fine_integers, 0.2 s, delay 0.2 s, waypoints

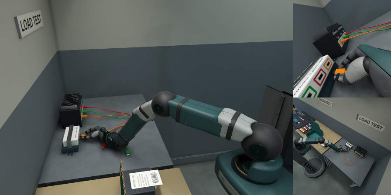R 545 -642 18, 92 -29 -27, -30 -95 0, 5, tips 15 32 125, 15 62 125, 7 44 67. Base. Camera 580 384 705, -32 -84 -43, -93 36 0
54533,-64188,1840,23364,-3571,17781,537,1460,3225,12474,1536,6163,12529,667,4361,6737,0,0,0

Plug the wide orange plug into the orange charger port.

54837,-64364,1446,23175,-3711,17795,0,1643,3897,12269,1646,5478,12340,657,4423,6582,29,0,-9
